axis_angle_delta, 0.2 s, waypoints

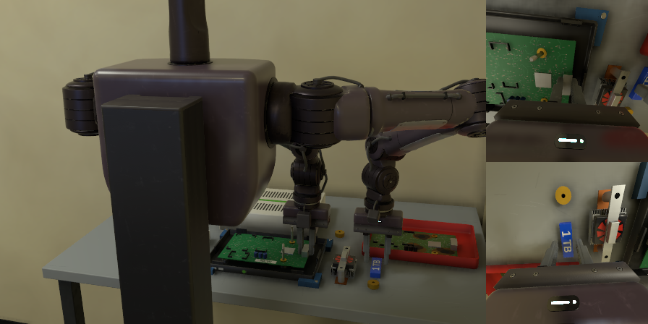R 379 -330 874, 0 0 -100, 0 100 0, 35. L 381 -156 876, 0 1 -100, -1 -100 -1, 15. Base. Camera -855 -374 1503, 91 28 -30, 28 -96 -3

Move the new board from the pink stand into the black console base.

right position: 0.0 0.0 0.0
left position: 0.0 0.0 -0.7; rotation: -0.77 -0.63 0.13 0.3; gripper: 3.0
base: 0.0 0.0 0.0
